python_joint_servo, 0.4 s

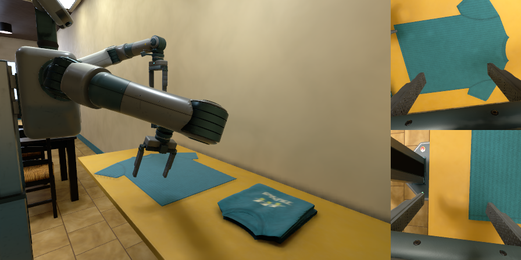R joints 67 58 -89 135 -97 74 -6, 362 -202 933, -19 25 -95, 97 -12 -22, 128. L joints 117 26 -93 96 -65 96 -109, 568 92 1281, 0 0 -100, 0 100 0, 128. Torso joints 799. Base. Camera -56 -977 1293, 64 75 -18, 76 -64 3
right.servo_j([1.173, 1.015, -1.547, 2.360, -1.699, 1.296, -0.110])
right.gripper.move(0.128)
left.servo_j([2.039, 0.454, -1.621, 1.683, -1.137, 1.679, -1.899])
left.gripper.move(0.128)
torso.move(0.799)
base.move(0.000, 0.000, 0.000)

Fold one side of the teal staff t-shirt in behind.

right.servo_j([1.236, 0.959, -1.636, 2.370, -1.888, 1.418, -0.110])
